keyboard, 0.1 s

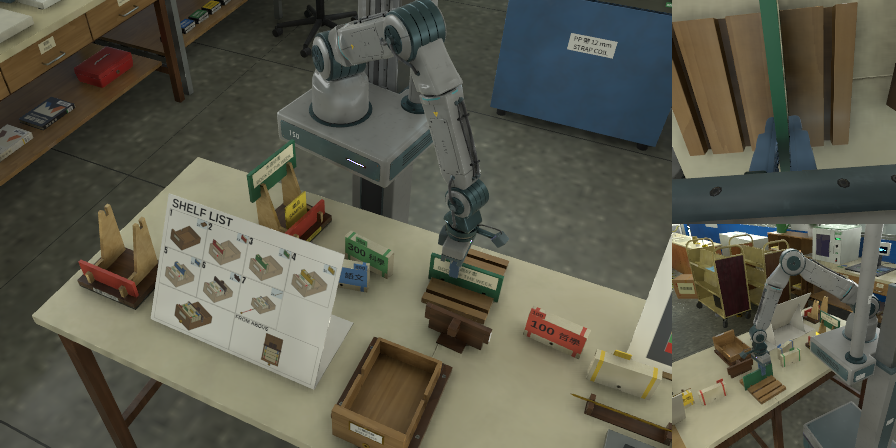R 258 1107 1002, 1 100 0, -45 1 -89, 8. Base. Camera 1930, -1 69 72, 100 2 0

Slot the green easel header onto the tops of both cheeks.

> r5 x8
